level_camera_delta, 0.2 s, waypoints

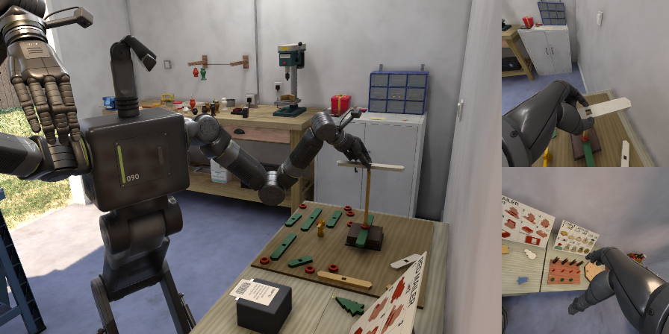R -309 137 615, 0 100 0, 60 0 -80, 96, tips 15 -12 123, 21 106 124, 4 106 125, -13 107 122, -28 104 102. L 379 437 1249, 57 79 -23, -38 0 -92, 13, tips 15 -27 124, 16 -64 125, 6 -45 63, -10 -42 56, -22 -42 51. Base. Camera 739, -1 33 94, 100 4 0

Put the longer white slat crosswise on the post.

R500500500 L500505500500500500487t502482495i502516494m500500501r499501501l500500500 B500500500
